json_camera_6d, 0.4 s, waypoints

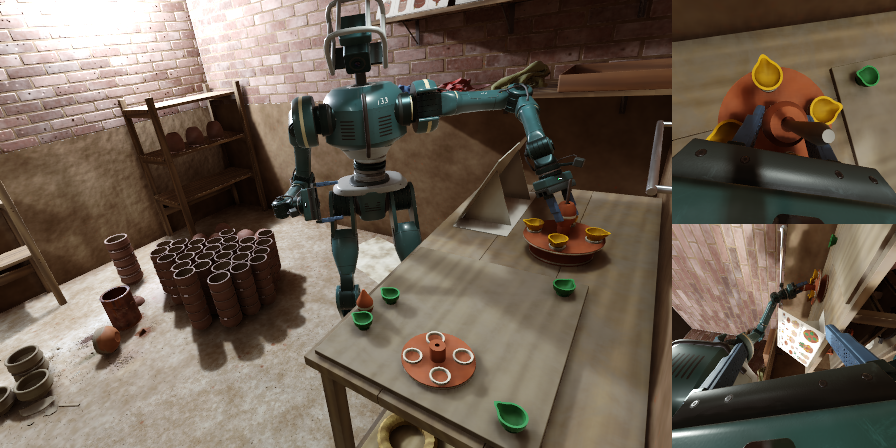R 3 -81 1271, 95 -12 -29, 15 99 8, 110. L 674 -26 1085, 32 94 -8, -90 28 -34, 53. Base. Camera 655, -13 -89 -43
{"right": {"position": [0.003, -0.081, 1.271], "rotation": [-0.272, 0.118, -0.955, 0.151, 0.985, 0.079], "gripper": 0.110}, "left": {"position": [0.674, -0.026, 1.085], "rotation": [0.302, -0.182, -0.936, -0.897, 0.279, -0.343], "gripper": 0.053}, "base": [0.000, 0.000, 0.000]}

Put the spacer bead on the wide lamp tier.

{"right": {"position": [0.003, -0.081, 1.271], "rotation": [-0.272, 0.118, -0.955, 0.151, 0.985, 0.079], "gripper": 0.110}, "left": {"position": [0.674, -0.026, 1.084], "rotation": [0.303, -0.181, -0.936, -0.897, 0.278, -0.344], "gripper": 0.068}, "base": [0.000, 0.000, 0.000]}
